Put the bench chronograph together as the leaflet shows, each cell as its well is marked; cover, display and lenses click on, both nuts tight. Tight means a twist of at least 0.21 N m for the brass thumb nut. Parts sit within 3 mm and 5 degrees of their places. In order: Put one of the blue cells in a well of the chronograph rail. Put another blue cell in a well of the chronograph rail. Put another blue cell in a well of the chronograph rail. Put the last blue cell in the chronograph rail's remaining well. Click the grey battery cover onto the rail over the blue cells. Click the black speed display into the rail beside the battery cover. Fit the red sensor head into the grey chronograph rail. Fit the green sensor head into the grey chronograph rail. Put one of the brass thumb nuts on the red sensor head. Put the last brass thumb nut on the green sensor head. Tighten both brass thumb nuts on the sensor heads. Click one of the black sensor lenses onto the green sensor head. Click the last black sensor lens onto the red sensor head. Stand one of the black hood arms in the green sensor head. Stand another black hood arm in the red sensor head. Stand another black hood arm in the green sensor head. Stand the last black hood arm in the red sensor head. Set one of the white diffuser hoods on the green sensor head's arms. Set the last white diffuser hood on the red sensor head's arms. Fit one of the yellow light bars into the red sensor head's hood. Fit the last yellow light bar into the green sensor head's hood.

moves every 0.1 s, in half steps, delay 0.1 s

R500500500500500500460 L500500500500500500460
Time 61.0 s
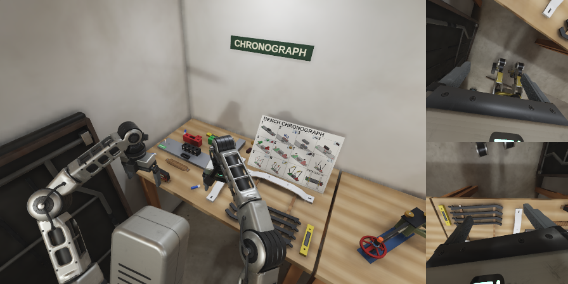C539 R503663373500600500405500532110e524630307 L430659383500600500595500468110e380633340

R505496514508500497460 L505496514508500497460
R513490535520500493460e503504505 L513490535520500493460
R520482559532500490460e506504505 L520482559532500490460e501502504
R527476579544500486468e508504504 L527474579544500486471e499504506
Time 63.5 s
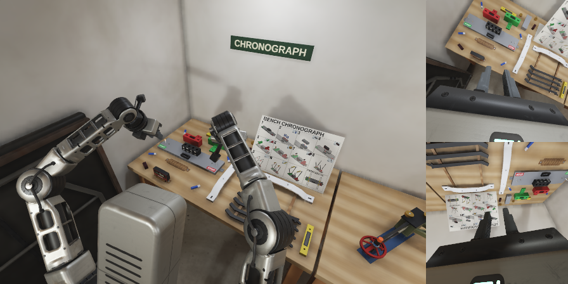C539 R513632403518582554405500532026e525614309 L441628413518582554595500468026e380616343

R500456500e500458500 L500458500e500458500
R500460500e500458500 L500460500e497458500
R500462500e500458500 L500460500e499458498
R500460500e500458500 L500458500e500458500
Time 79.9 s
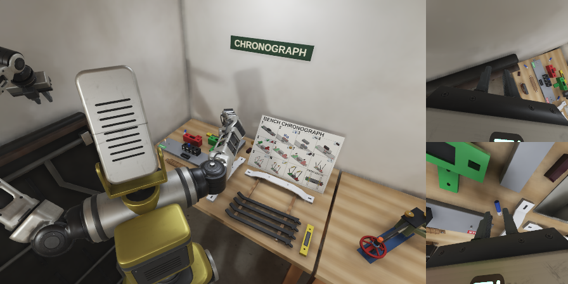C539 R516714495501597474600500507026e517641440 L340597425475582551590500544026e345583332

R501548487
R501546487
R499544488
R501536492
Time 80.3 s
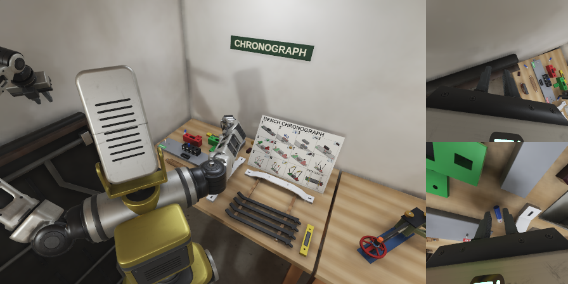C539 R516724493502597474600500507026e518645439 L340597425475582551590500544026e345583332

R501522494
R499506498500500500483
hold
hold
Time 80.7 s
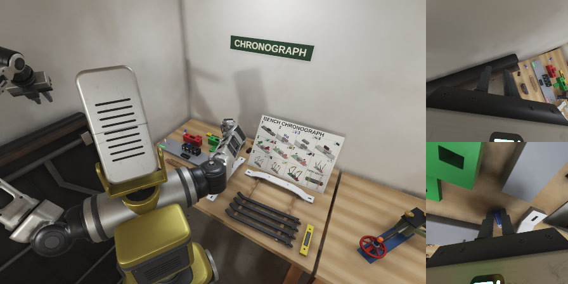C539 R516728492501597474600500507013e518648439 L340597425475582551590500544026e345583332

hold
hold
R500500500500500500496
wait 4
R500474500
R498448501501498502500
R484440502510492515500
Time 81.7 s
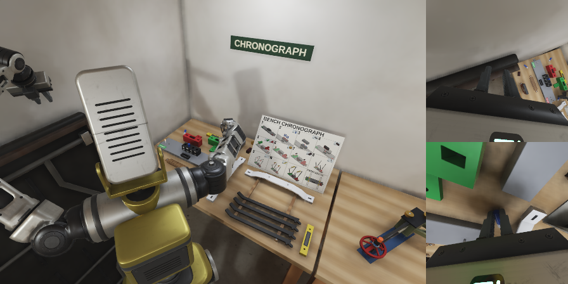C539 R516726492502597474600500507013e519646439 L340597425475582551590500544026e345583332

R465446503520484532500
R450456506530476542500
R441466507538472547500
R435472509542472546500
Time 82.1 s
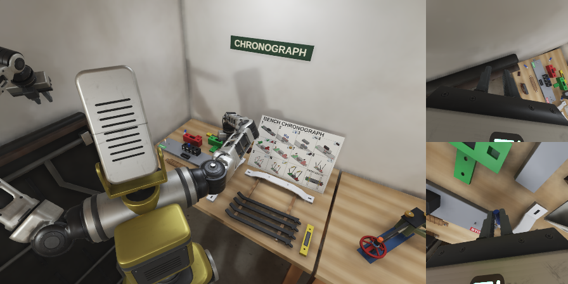C539 R510714493485598487596518520013e533637433 L340597425475582551590500544026e345583332

R435472509544472545500
R434474508547472542500
R435476509552474539500
R434478508556478537500
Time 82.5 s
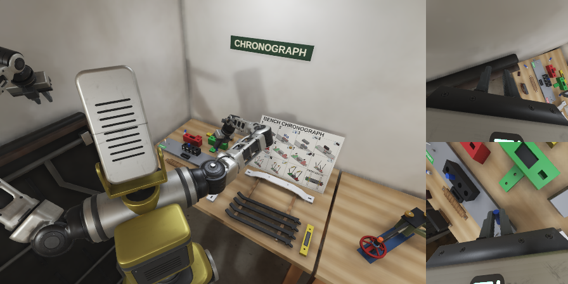C539 R495708495453588512580536549013e545638423 L340597425475582551590500544026e345583332

R436480506554480535500
R441482507553484529500
R446484507550488526500
R452486505548490522500
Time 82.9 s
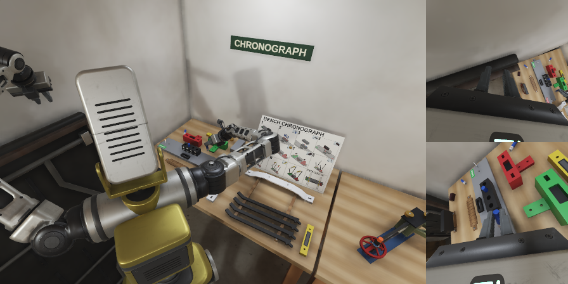C539 R482703496431563535562528573013e551642418 L340597425475582551590500544026e345583332

R456490504547494518500
R458490503544496517500
R465498503538496515500
R474512501529498509500
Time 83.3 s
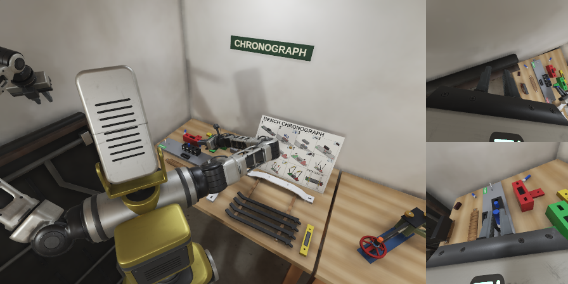C539 R472701497421538548555510583013e551649416 L340597425475582551590500544026e345583332

R485516503519500506500e492532499
hold
R500500500503500500500
hold
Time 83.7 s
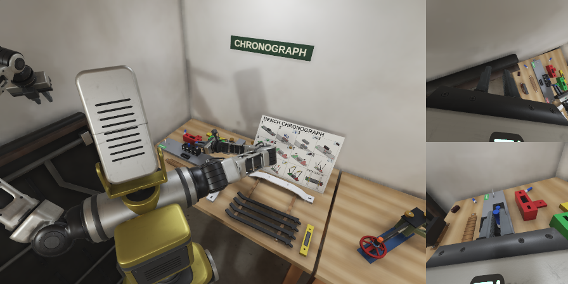C539 R468703498419526553554500584013e549656416 L340597425475582551590500544026e345583332

R499500498
hold
R500502500
R503508500
R503510500
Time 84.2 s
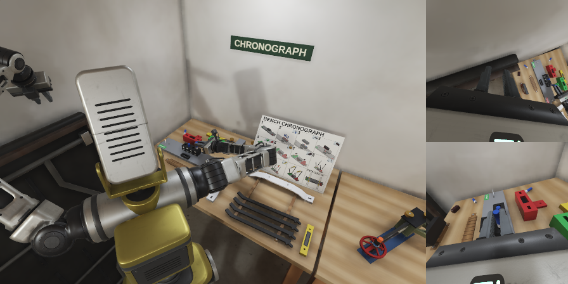C539 R468703498419526553555500584013e549656416 L340597425475582551590500544026e346583332

R500508500
R498506501
R498506501
R498512501
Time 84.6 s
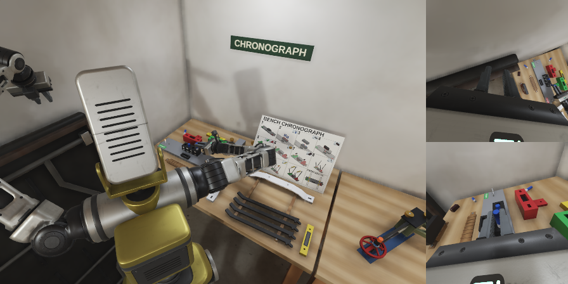C539 R468705498419526553554500584013e549657416 L340597425475582551590500544026e346583332

R500522500
R500528500
R500530500
R499522498
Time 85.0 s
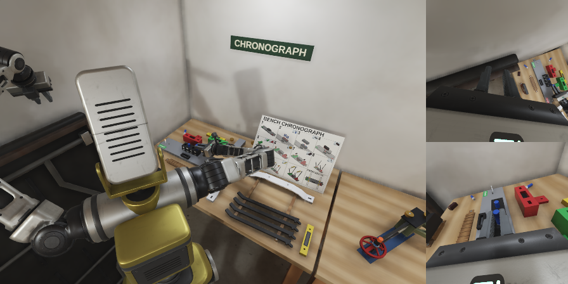C539 R468709498419526553554500584013e548660416 L340597425475582551590500544026e346583332

R500510500
hold
hold
hold
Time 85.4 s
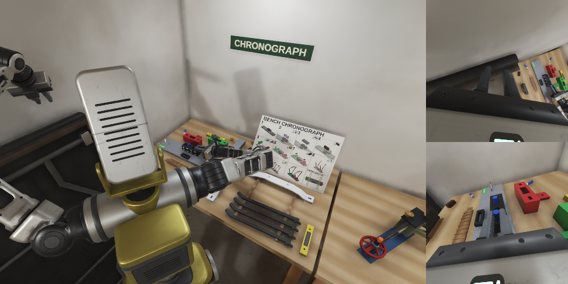C539 R468712498419526553555500584013e547661417 L340597425475582551590500544026e346583332

R500500500500500500510
R500500500500500500509
hold
hold
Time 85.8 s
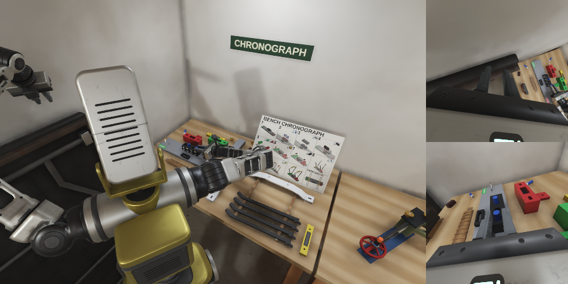C539 R468712498419526553555500584022e547661417 L340597425475582551590500544026e346583332

R503488498
R510464493
R499450491499498498500
R468454493497496495500
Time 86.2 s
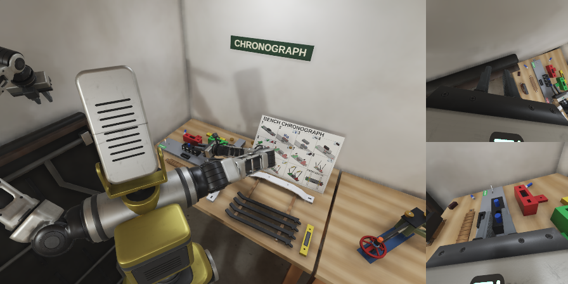C539 R469707497419526553555500584022e549659416 L340597425475582551590500544026e346583332

R432464497497494492528
R403476498495492489500
R388488498494492487500
R385500501494492487500
